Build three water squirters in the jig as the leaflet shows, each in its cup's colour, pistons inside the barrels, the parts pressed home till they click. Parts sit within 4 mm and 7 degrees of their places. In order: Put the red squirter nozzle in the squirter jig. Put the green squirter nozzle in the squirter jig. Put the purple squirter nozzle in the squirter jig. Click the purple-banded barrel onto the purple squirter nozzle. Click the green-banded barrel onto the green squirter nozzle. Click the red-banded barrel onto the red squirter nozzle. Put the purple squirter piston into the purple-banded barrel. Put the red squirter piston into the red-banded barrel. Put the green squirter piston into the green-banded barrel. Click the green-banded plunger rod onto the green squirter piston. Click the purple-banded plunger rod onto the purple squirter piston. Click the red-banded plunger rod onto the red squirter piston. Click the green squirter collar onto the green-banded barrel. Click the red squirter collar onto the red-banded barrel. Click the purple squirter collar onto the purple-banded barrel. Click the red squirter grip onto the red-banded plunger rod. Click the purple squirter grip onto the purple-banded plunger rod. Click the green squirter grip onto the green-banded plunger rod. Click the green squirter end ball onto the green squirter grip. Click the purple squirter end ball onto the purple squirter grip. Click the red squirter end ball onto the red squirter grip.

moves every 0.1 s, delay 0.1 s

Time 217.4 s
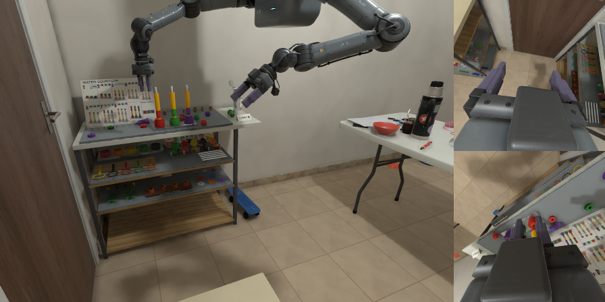C524 R396561574500600500400500504028e455461613 L513553477428562470462500592094e637497484

B491472575
B491472578
B491471580
B490471581
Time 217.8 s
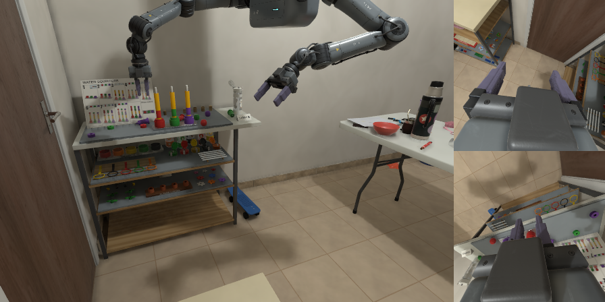C524 R402561547500600500402500480028e450461599 L538553480437562454441500581094e657497516

B490471581
B491470581
B491470580
B491471578
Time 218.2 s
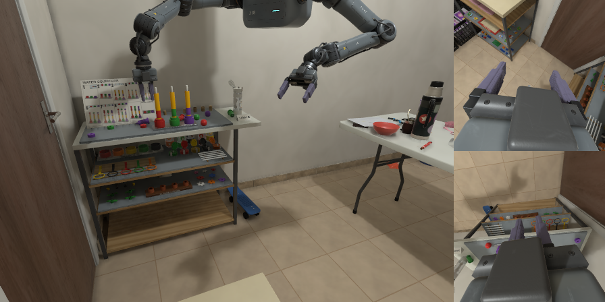C524 R416561521500600500410500456028e449461583 L564553490450562440423500564094e670497555

B491473577
B491474574
B491475570
B492476566
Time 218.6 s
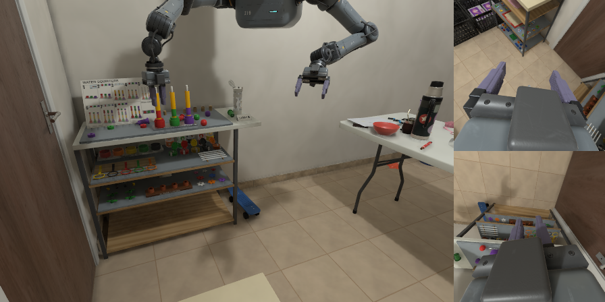C524 R433561500500600500423500436028e451461568 L585553505466562430410500544094e673497593

B493477562
B493479556
B493482551
B494484545
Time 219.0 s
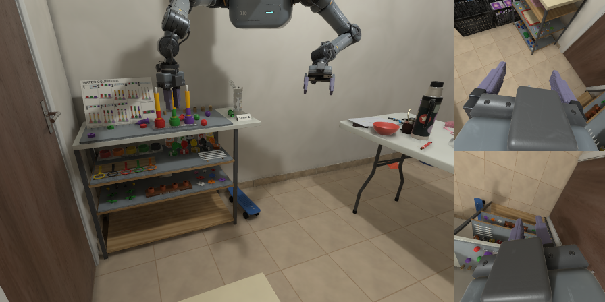C524 R450561487500600500436500423028e455461557 L598553520479562425404500526094e668497624

B495486538
B496489531
B497492525
B498494518
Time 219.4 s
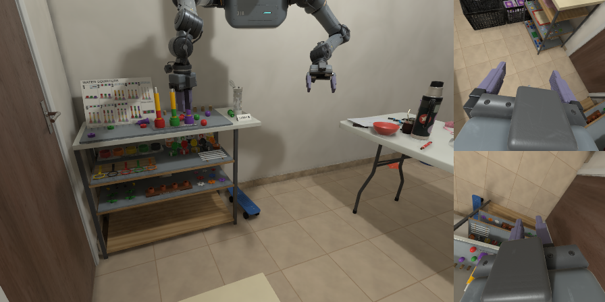C524 R460561481500600500444500417028e459461550 L604553529487562423401500516094e662497643

B500497510
hold
hold
hold
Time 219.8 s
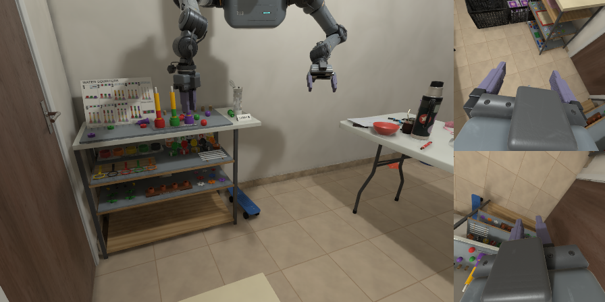C524 R465561479500600500447500415028e460461548 L607553532490562422401500512094e660497648

R494500504500500500529
R487500509
R475500517500499501500
R466501524501498501500
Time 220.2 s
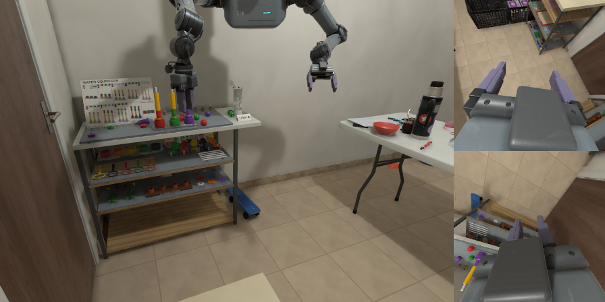C524 R462561481500600500447500415033e456460549 L607553532490562422401500513094e660497648

R460500529502497502500
R457500531502495502500
R456501531502494503500
R456501531502494504500
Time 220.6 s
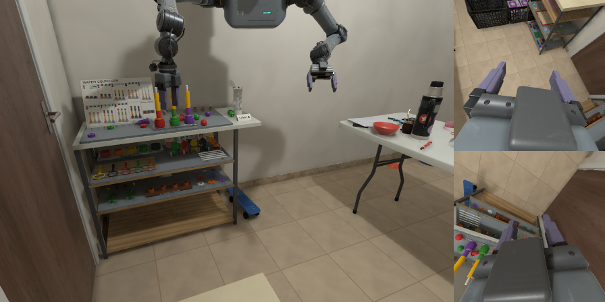C524 R442562494496600502453500412057e437456556 L607553532490562422401500513094e660497648

R457500531503493504500
R455500532503493505500
R455500531502493505500
R456501531502493504500e473502526
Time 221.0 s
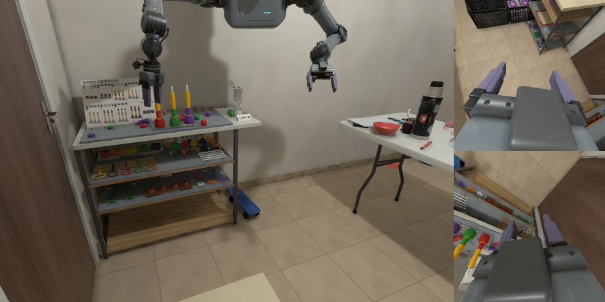C524 R421562507489599504463500407057e423452564 L607553532490562422401500513094e660497648

R456501530502494504500
R456501531502494505500
R456500531502493505500e478504530
R455500531502493505500e478509533
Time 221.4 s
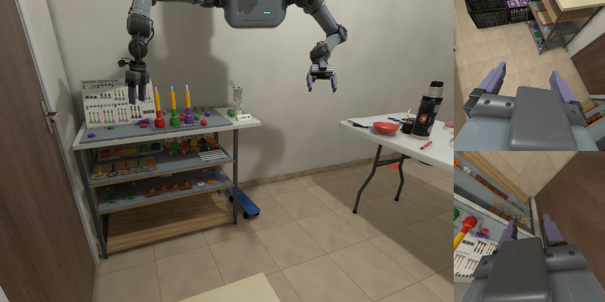C524 R401562520481598505472500404057e412452576 L607553532490562422401500513094e660497648

R454501531501493505500e481502530
R456501530501493505500e484499529
R456500530501493505500e485502530
R456500531501493505500
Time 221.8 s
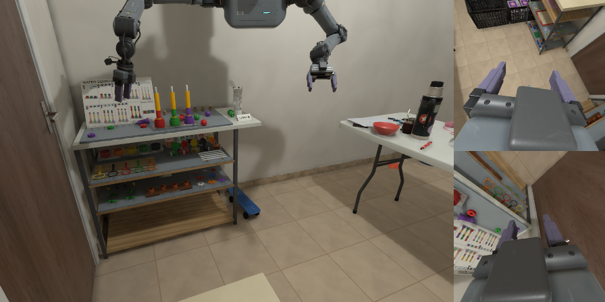C524 R380562533473596504483500401057e403454589 L607553532490562422401500513094e660497648

R456500531501494505500
R455500530501494505500
R456500529500493505500
R456500530500493505500
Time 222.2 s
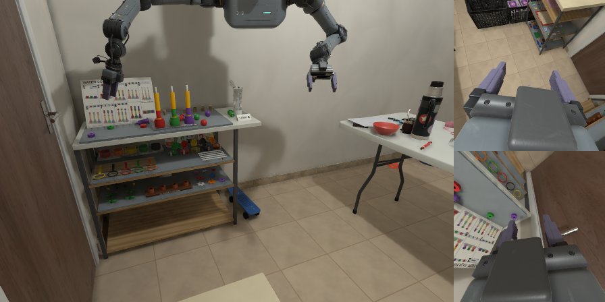C524 R360562546466594502493500400057e397454601 L607553532490562422401500513094e660497648

R455500531500493505500
R455500530500493505500
R456500530500493505500
R457500529500493505500
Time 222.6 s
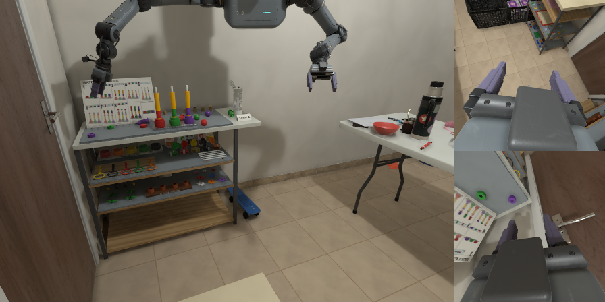C524 R339562559459591498504500400057e394454613 L607553532490562422401500513094e660497648

R456500530500494505500
R456500529499495504500
R459500528499497503500
R463500526500498502500
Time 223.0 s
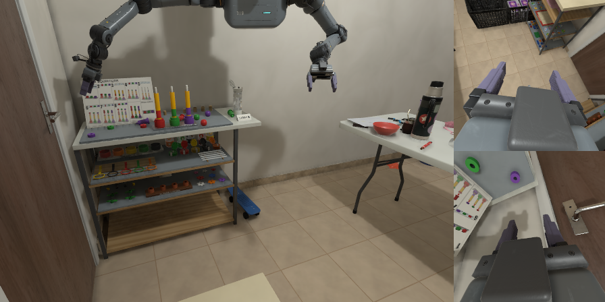C524 R319562571454589494513500401057e393456619 L607553532490562422401500513094e660497648

R474500518
R484500511
R493500505
R498500501500500501500
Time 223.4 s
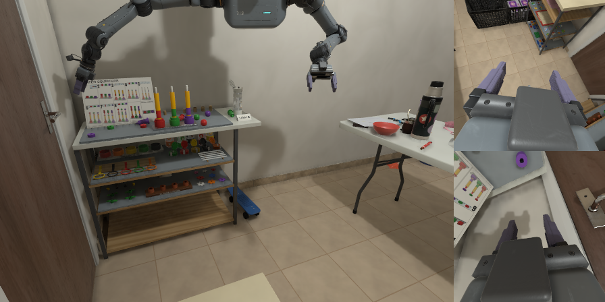C524 R309562578453588494514500401057e393459618 L607553532490562422401500513094e660497648

hold
hold
hold
R500503500e500504503 L500503500e500503500
R500508500e500509503 L500508500e500508500
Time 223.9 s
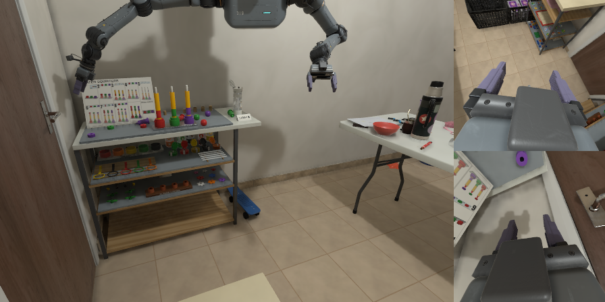C524 R309562578452588493514500401057e393459618 L607553532490562422401500513094e660497648

R500513501e500513502 L500513500e500513500
R500517500e500517501 L500517500e500517500
R500522500e500521499 L500522500e499521500
R500526500e501524497 L500526500e498523501
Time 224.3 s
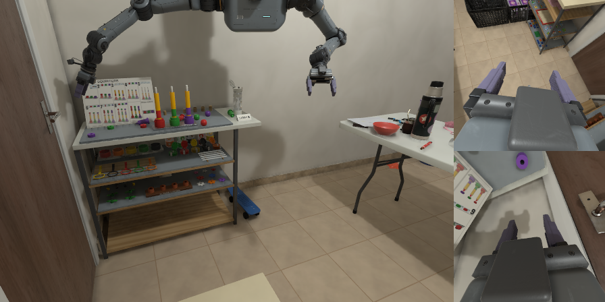C524 R309568578452588493514500401057e393465618 L607559532490562422401500513094e660502648

R500523500e500522498 L500523500e499522501
R500522500e500521500 L500521500e500521500
R500521500e500521500 L500521500e500521500
R500521500e500520500 L500521500e500520500
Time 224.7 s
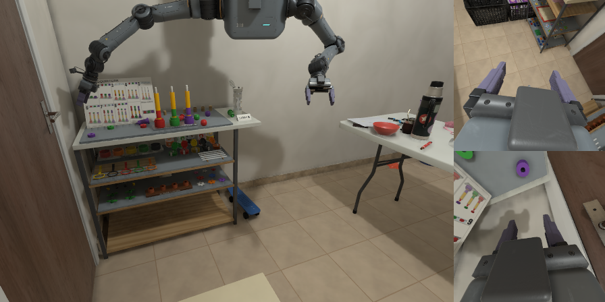C524 R309579578452588493514500401057e393475617 L607569532490562422401500513094e660512648

R500519500e500519501 L500519500e500519500
R500519500e500519501 L500519500e500519500
R500519500e500519501 L500519500e500519500
R500520500e500519500 L500520500e500520500
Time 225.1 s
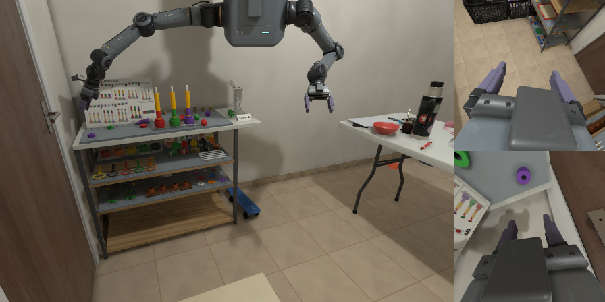C524 R309588578452588493514500401057e393484617 L607578532490562422401500513094e660521648

R500520500e500519500 L500520500e500520500
R500520500e500520501 L500520501e500520500
R500519500e500520501 L500519500e500520500
R500520500e500519501 L500520500e500520500
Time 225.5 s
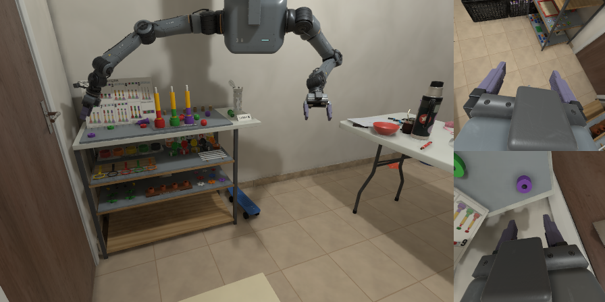C524 R309597578452588493514500401057e393493617 L607587532490562422401500512094e660530648

R500520500e500519501 L500520500e500520500
R500520500e500520501 L500520500e500520500
R500519500e500519501 L500519500e500519500
R500518500e500518501 L500518500e501518500
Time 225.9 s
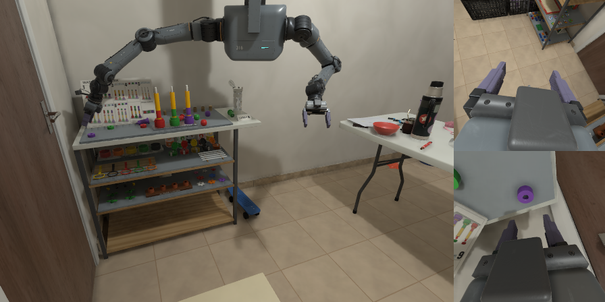C524 R309606578452588493514500401057e393502618 L607596532490562422401500513094e660539648

R500514500e499516503 L500514500e502517499
R500509500e499511504 L500509500e502513499
R499504500 L500504500
hold
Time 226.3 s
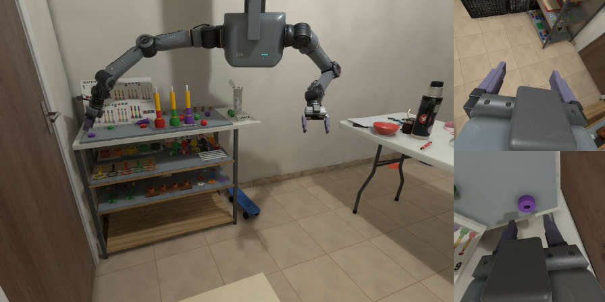C524 R309612578452588493514500401057e393509619 L607602532490562422401500512094e660547648

hold
R501501500
hold
R500501500
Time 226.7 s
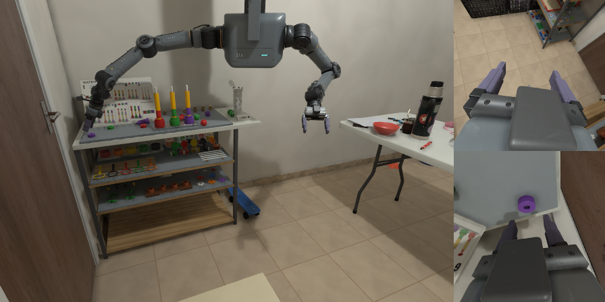C524 R309612578452588493514500401057e393509618 L607603532490562422401500513094e660547648

R500504500
R501508499
R501514499499499500500
R501519499
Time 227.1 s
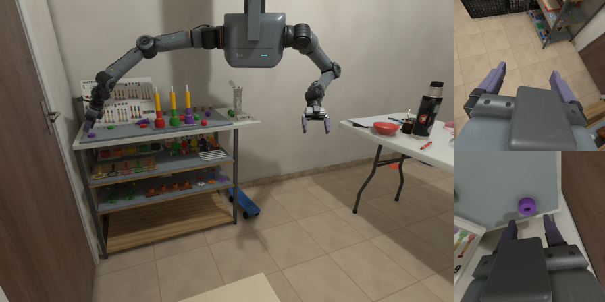C524 R309614578452588494514500401057e393510617 L607603532490562422401500513094e660547648

R501517500
R501511499500500499460
R500505500500500499460
R499502500500500500460
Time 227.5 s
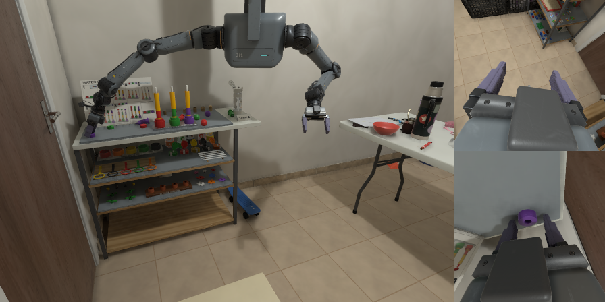C524 R309621578453588493515500401057e395515614 L607603532490562422401500512094e660547648

hold
hold
hold
hold
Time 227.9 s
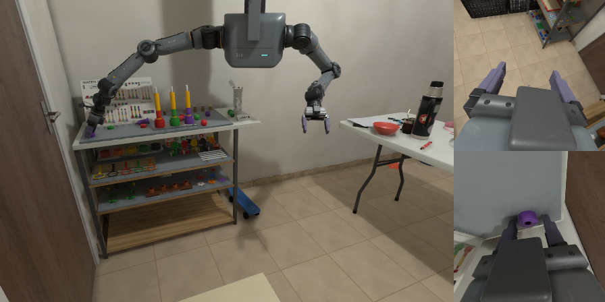C524 R309621578453588493515500401057e395515613 L607603532490562422401500513094e660547648

R500500500500500500460
R500500500500500500461
hold
hold
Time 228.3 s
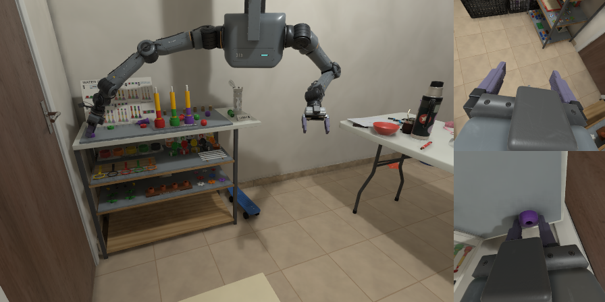C524 R309621578453588493515500401037e395515613 L607603532490562422401500513094e660547648

R501494500
R503487499500501500500
R509481496500504500500
R520479492500509500500
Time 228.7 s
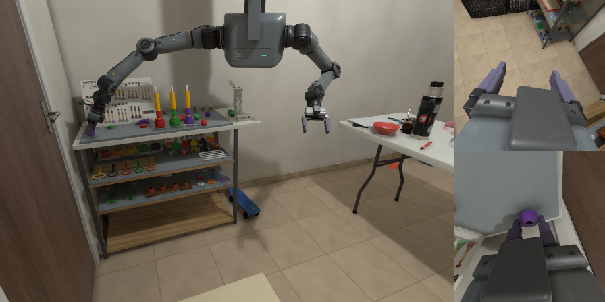C524 R310617578453588493513500401037e394513616 L607603532490562422401500513094e660547648

R534484490500516500500
R545491489500521500500
R550495493501523500500
R551497499501524500500
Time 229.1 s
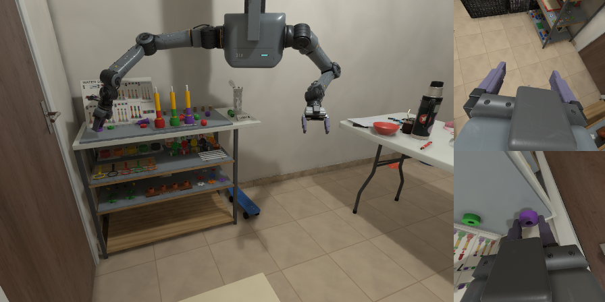C524 R324611574452588503492499400037e392506621 L607603532490562422401500513094e660547648

R551498507500525499500
R551499515500525499500
R548499523501525499500
R546500528501525499500
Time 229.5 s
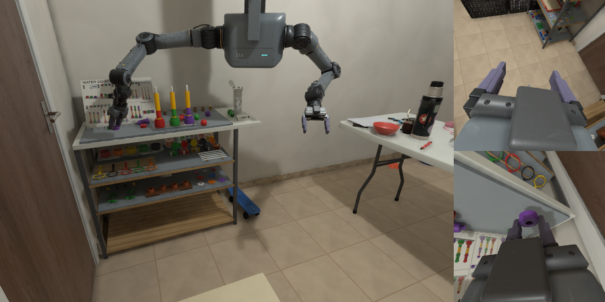C524 R349610579458588521453499412037e392505621 L607603532490562422401500512094e660547648

R542504532501523500500
R536508532501521500500
R525515525501515499500
R514521515500508499500
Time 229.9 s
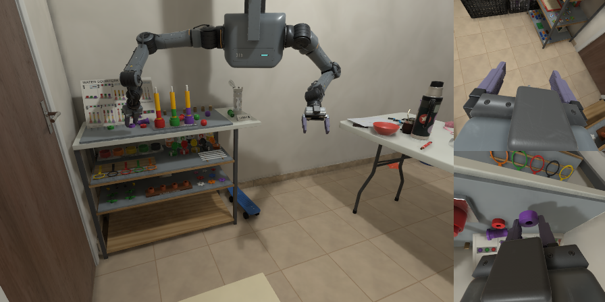C524 R365612592467588534427499431037e392505625 L607603532490562422401500512094e660547648

R506519506e500502492
R502513502
R500506500
R500502501
